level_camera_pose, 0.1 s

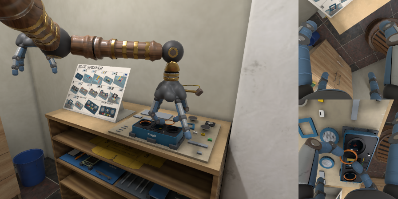R 84 298 650, 0 100 1, -93 1 -38, 39, tips 0 -29 163, 137 0 165, 0 29 163, -133 0 168. L -568 111 874, 0 100 0, 95 0 -30, 195, tips 0 110 179, 110 0 179, 0 -110 179, -110 0 179. Camera 373, 0 29 96, 100 -1 0
R521575412500600501407501462039t500500500i500500500m500500500r500500500 L358528468500600500595500470195t500500500i500500500m500500500r500500500

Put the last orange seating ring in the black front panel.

R524577406500600500407500464024t500502498m500495498
